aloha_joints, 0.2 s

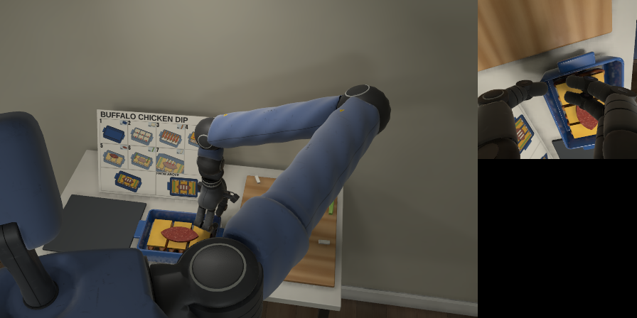R joints 89 54 -116 110 -65 -9 9, 656 -355 80, 0 0 -100, -71 70 0, 28, tips 0 -27 158, 15 23 160, -15 23 160. Torso joints 886. Camera -334 -163 1332, 69 -19 -70, -28 -96 -2
[1.560, 0.937, -2.016, 1.917, -1.142, -0.159, 0.159, 0.18, 0.000, -0.027, 0.158, 0.015, 0.023, 0.160, -0.015, 0.023, 0.160, 0.886]

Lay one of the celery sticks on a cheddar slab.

[1.578, 1.007, -2.026, 1.894, -1.147, -0.141, 0.233, 0.15, 0.000, -0.022, 0.157, 0.015, 0.021, 0.159, -0.015, 0.022, 0.159, 0.882]
